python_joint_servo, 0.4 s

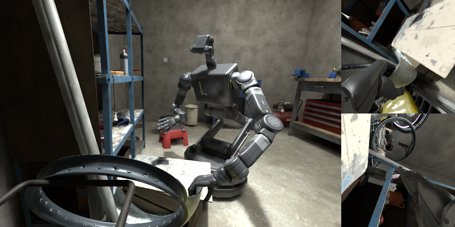R joints 7 36 -41 130 -68 -58 12, 459 -219 524, 70 -65 -31, 71 69 16, 28, tips 55 104 74, 27 141 101, 4 153 102, -17 145 98, -40 123 85. L joints 64 37 -48 56 -78 53 83, 639 256 357, 21 -8 -97, -19 97 -12, 27, tips 15 -25 125, 21 -67 126, 4 -67 125, -13 -68 122, -28 -69 109. Torso joints 29. Camera 1162 565 869, -71 -67 -22, -69 72 2
right.servo_j([0.121, 0.623, -0.709, 2.270, -1.189, -1.011, 0.209])
right.gripper.move(0.028)
right.move_thumb(0.055, 0.104, 0.074)
right.move_index(0.027, 0.141, 0.101)
right.move_middle(0.004, 0.153, 0.102)
right.move_ring(-0.017, 0.145, 0.098)
right.move_little(-0.040, 0.123, 0.085)
left.servo_j([1.111, 0.639, -0.833, 0.972, -1.368, 0.933, 1.457])
left.gripper.move(0.027)
left.move_thumb(0.015, -0.025, 0.125)
left.move_index(0.021, -0.067, 0.126)
left.move_middle(0.004, -0.067, 0.125)
left.move_ring(-0.013, -0.068, 0.122)
left.move_little(-0.028, -0.069, 0.109)
torso.move(0.029)

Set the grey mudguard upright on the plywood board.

right.move_thumb(0.056, 0.104, 0.074)
right.move_index(0.027, 0.143, 0.097)
right.move_ring(-0.018, 0.144, 0.098)
left.gripper.move(0.010)
left.move_thumb(0.015, -0.033, 0.125)
left.move_index(0.021, -0.057, 0.126)
left.move_middle(0.004, -0.059, 0.125)
left.move_ring(-0.013, -0.060, 0.122)
left.move_little(-0.027, -0.067, 0.109)
